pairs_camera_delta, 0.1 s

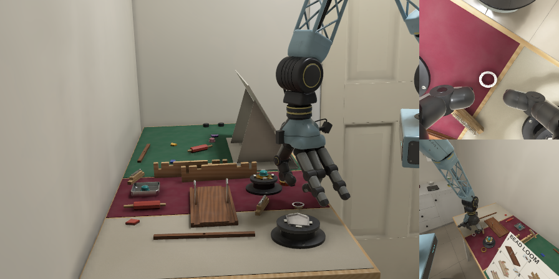R 219 117 1200, 4 97 25, 48 20 -85, 34, tips 0 -30 158, 30 124 157, 0 28 160, -30 122 159. Base. Camera 468, -4 -97 -25

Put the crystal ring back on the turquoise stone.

position x=+1 y=+10 z=+2 rotation rx=-0.3 ry=-0.3 rz=+0.4 grip=+1 thumb thumb_x=+0 thumb_y=+0 thumb_z=+0 index index_x=+0 index_y=-1 index_z=+0 middle middle_x=+0 middle_y=+0 middle_z=-1 ring ring_x=+0 ring_y=+3 ring_z=-3 | base forward=+0 left=+0 turn_left=+0.0
